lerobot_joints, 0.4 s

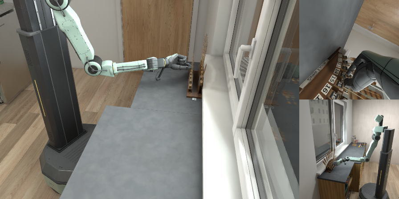R joints -40 13 84 58 -28 -142, 587 504 865, 88 43 -19, -43 90 0, 3, tips 18 40 148, 21 73 150, 8 52 86, -13 49 77. Torso joints 604. Base. Camera 1212 -868 1643, -46 68 -57, 83 56 1
{"j1.pos": -39.5, "j2.pos": 12.5, "j3.pos": 83.5, "j4.pos": 57.8, "j5.pos": -28.0, "j6.pos": -141.6, "grip.pos": 3, "thumb_x.pos": 18.4, "thumb_y.pos": 40.1, "thumb_z.pos": 148.1, "index_x.pos": 21.1, "index_y.pos": 72.6, "index_z.pos": 149.8, "middle_x.pos": 8.2, "middle_y.pos": 52.4, "middle_z.pos": 86.1, "ring_x.pos": -13.2, "ring_y.pos": 48.7, "ring_z.pos": 76.9, "t1.pos": 604.3, "forward.pos": 0.0, "left.pos": 0.0, "turn_left.pos": 0.0}

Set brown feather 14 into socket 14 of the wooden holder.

{"j1.pos": -40.1, "j2.pos": 8.8, "j3.pos": 91.5, "j4.pos": 50.4, "j5.pos": -29.2, "j6.pos": -132.4, "grip.pos": 16, "thumb_x.pos": 19.7, "thumb_y.pos": 29.1, "thumb_z.pos": 149.1, "index_x.pos": 19.6, "index_y.pos": 80.9, "index_z.pos": 150.0, "middle_x.pos": 8.1, "middle_y.pos": 52.6, "middle_z.pos": 88.5, "ring_x.pos": -13.3, "ring_y.pos": 48.9, "ring_z.pos": 79.2, "t1.pos": 604.3, "forward.pos": 0.0, "left.pos": 0.0, "turn_left.pos": 0.0}
